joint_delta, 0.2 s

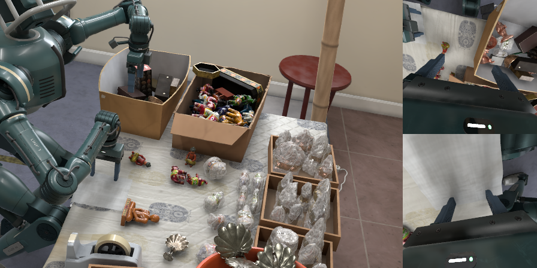R joints 53 27 -75 120 60 -102 -5, 325 -60 563, 0 0 -100, -100 0 0, 70. L joints 105 51 -82 123 109 -101 74, 350 181 801, 0 0 -100, 0 100 0, 110. Torso joints 109. Camera 746 -1552 1717, -7 85 -53, 98 16 13

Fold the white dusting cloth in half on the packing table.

R520427484434499502482500 L500500500499500500500500
